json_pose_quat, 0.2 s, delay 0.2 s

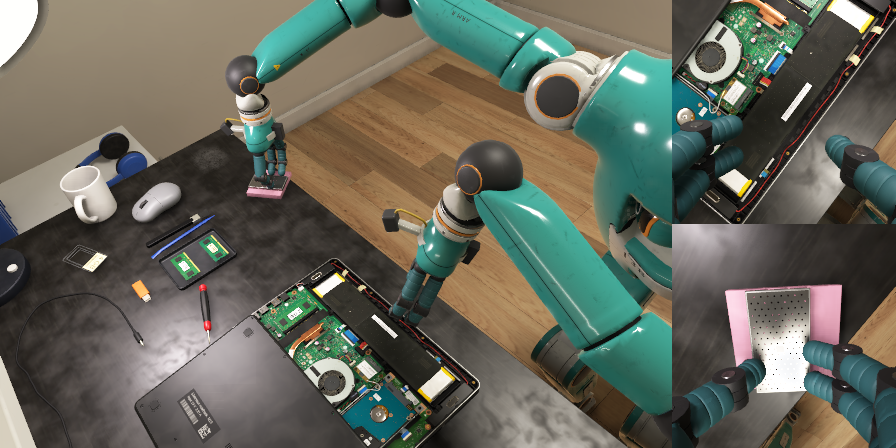R 396 -671 31, -1 0 -100, -80 -60 1, 24, tips 0 -21 145, 12 20 146, -12 21 146. L 452 -212 124, 28 -25 -93, -83 -56 -10, 55, tips 0 37 146, 12 -35 147, -12 -35 147. Camera 763 113 736, -38 -59 -71, -77 63 -11
{"right": {"position": [0.396, -0.671, 0.031], "rotation": [0.002, 0.895, -0.446, -0.003], "gripper": 0.024, "thumb": [0.000, -0.021, 0.145], "index": [0.012, 0.020, 0.146], "middle": [-0.012, 0.021, 0.146]}, "left": {"position": [0.452, -0.212, 0.124], "rotation": [0.045, 0.862, -0.469, 0.188], "gripper": 0.055, "thumb": [0.000, 0.037, 0.146], "index": [0.012, -0.035, 0.147], "middle": [-0.012, -0.035, 0.147]}}

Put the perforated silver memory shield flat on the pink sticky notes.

{"right": {"position": [0.396, -0.670, 0.046], "rotation": [0.004, 0.895, -0.446, 0.001], "gripper": 0.035, "thumb": [0.000, -0.029, 0.145], "index": [0.012, 0.027, 0.146], "middle": [-0.012, 0.026, 0.147]}, "left": {"gripper": 0.056, "index": [0.012, -0.036, 0.147], "middle": [-0.012, -0.036, 0.147]}}
